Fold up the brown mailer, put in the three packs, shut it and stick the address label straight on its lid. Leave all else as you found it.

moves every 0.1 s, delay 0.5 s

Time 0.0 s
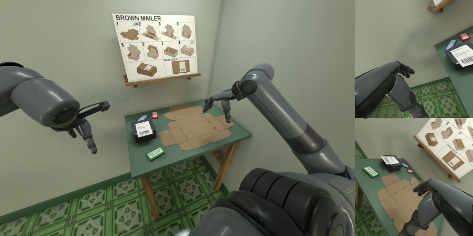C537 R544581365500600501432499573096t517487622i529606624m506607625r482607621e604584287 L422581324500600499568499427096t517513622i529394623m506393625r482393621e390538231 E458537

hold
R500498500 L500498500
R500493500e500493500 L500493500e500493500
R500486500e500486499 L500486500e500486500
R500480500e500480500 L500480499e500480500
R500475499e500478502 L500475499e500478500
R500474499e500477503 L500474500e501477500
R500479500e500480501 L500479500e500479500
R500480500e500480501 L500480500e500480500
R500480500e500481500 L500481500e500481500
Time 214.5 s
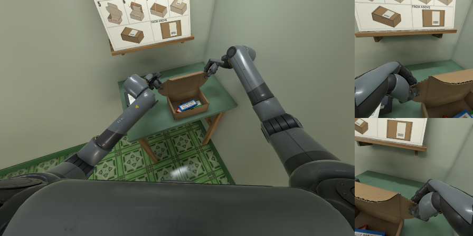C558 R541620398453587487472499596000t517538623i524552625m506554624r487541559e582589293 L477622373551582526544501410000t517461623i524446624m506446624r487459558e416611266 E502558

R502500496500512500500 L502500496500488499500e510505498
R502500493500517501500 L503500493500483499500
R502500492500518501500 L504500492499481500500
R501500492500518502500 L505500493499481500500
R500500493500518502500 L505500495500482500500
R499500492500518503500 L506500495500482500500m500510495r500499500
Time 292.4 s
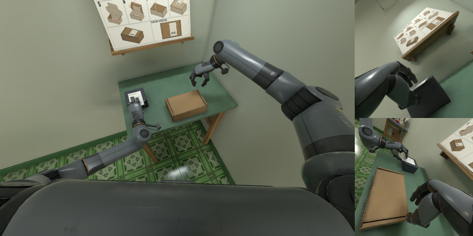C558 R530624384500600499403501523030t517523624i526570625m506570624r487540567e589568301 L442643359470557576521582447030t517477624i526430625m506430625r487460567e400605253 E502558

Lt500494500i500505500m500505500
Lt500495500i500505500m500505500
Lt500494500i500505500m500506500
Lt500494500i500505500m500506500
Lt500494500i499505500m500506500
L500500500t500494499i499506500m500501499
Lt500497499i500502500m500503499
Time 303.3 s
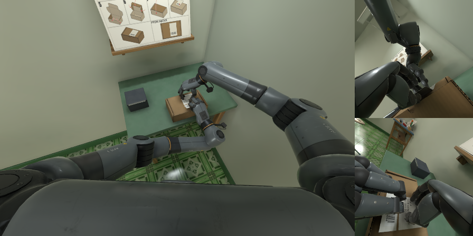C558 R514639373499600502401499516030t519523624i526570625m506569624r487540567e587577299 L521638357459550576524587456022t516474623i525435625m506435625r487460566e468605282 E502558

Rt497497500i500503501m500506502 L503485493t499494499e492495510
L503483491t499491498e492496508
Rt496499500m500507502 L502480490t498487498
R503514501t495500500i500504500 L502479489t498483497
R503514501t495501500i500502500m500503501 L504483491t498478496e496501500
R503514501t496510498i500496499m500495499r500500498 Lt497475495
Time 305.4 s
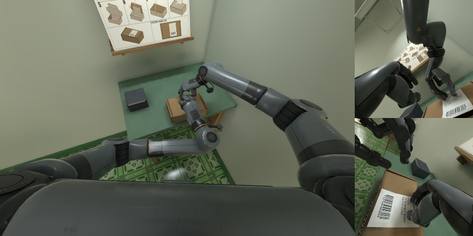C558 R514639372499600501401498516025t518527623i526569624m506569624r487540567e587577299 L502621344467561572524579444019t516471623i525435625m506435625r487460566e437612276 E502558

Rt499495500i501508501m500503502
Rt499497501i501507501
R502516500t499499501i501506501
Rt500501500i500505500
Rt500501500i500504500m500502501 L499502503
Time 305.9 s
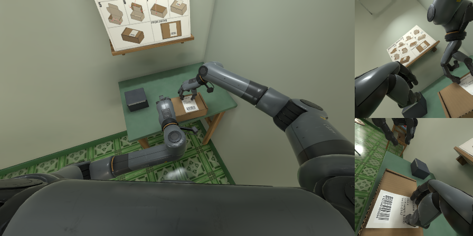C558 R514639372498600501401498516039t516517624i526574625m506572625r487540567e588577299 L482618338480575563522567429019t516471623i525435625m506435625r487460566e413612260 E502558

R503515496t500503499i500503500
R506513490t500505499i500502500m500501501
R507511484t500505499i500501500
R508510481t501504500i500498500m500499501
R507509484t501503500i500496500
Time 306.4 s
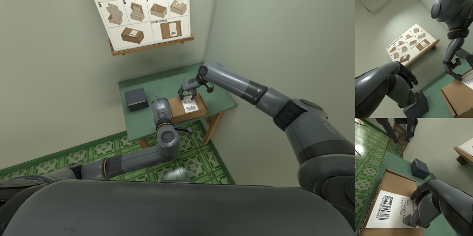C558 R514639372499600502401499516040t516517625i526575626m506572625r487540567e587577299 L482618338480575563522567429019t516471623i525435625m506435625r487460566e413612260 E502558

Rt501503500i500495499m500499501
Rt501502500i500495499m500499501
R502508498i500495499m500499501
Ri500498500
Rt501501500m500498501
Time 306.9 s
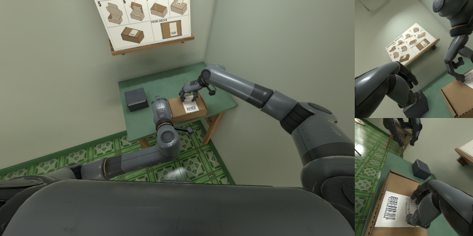C558 R516639367498600502401498516035t516522624i526576625m506572625r487540567e594577294 L481619337480575563522566428019t516471623i525435625m506435625r487460566e413612259 E502558

R504509495
R506509489499500501500
R508509485499500502500t501500500
R508508484
R507508484498500501500t502497500
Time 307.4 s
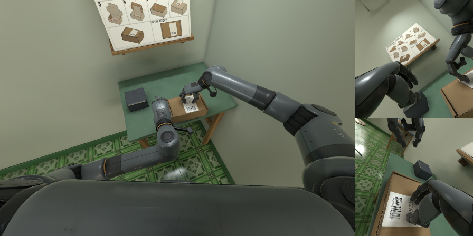C558 R517639365499600502401498516030t517524624i526570625m506571625r487540567e594577294 L481619337480575563522566429019t516471623i525435625m506435625r487460566e413612259 E502558

R506508484t502496501
R506508483t502494501
R506508483
R505507487t502494501m500501500
R503507492t502494502
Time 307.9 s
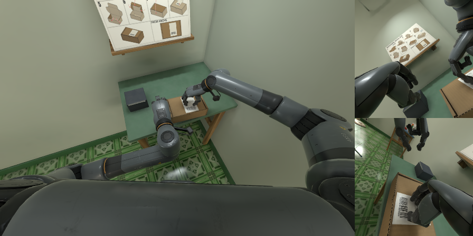C558 R519639360496600502401496516025t516528623i526570625m506569625r487540567e599578289 L481619337480575563522566428019t516471623i525435625m506435625r487460566e413612259 E502558

hold
Rt502494501m500501500
hold
Rt502493501m500502500
hold
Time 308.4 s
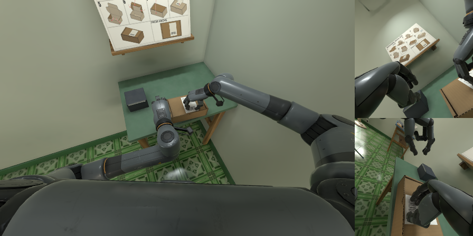C558 R521639354496600502401495516028t517525623i526570625m506569625r487540567e604578285 L481619337480575563522566429019t516471623i525435625m506435625r487460566e413612259 E502558

R502501499t502487501i501506500m500508500 Lt501506500i501495500m500495500
R502488500t502479500i501511500m500516500 Lt501511500i501489500m500489500
R503474504500502501500t501474499i501515500m500517500 L498498498t500516500i501485500m500485500
R504466506500504501500t499484499i501514500m500513500 L495496493t500517500i502483500m500483500
R507465507500506501500t498497500 L491494487t500515500i501485500m500486500
R508462510500509502500t498504500 L487492483
R511461512500511503500 L484490481t500505500
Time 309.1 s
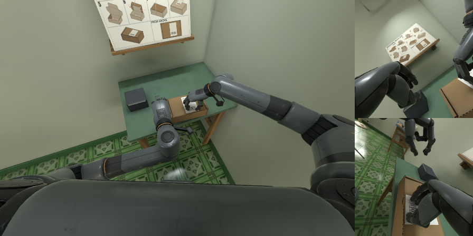C558 R522639353496600501401496515040t518517624i526574625m506574624r487540567e604577285 L481619337480575563522566428025t517474623i525432625m506432625r487460566e413612259 E502558

R512462512500511504500 L484490480e483492489
R509471509500508503500t500501500 L488492485
R504486504500504501500 L495496493500499500500
L499500499
hold
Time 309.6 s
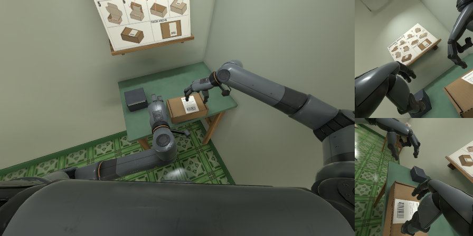C558 R525620357494600502404493527072t517502623i527590625m506590624r487540567e609570284 L477615331480575563522566428068t517495624i527410625m506411625r487460566e407610253 E502558

hold
hold
hold
hold
hold
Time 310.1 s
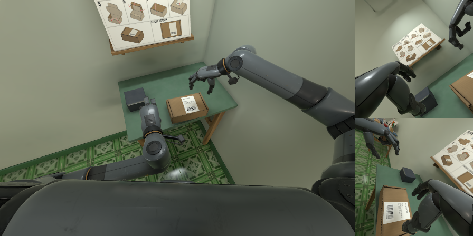C558 R528610360491600503407490536070t517503623i527590625m506590624r487540567e611567283 L473613326480575563523566429070t517497624i528410625m506410625r487460566e404608251 E502558

hold
hold
hold
hold
hold
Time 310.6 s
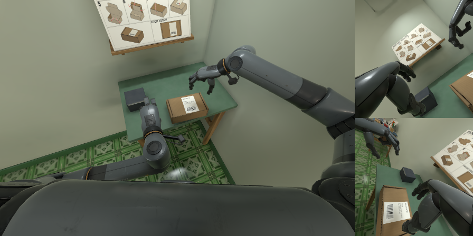C558 R528610360491600503407490536070t517503623i527590625m506590624r487540567e611567283 L473613326480575563523566429070t517497624i528410625m506410625r487460566e404608251 E502558

hold
hold
hold
hold
hold
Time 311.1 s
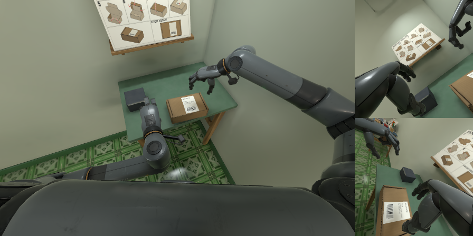C558 R528610360491600503407490536070t517503623i527590625m506590624r487540567e611567283 L473613326480575563523566429070t517497624i528410625m506410625r487460566e404608251 E502558

done
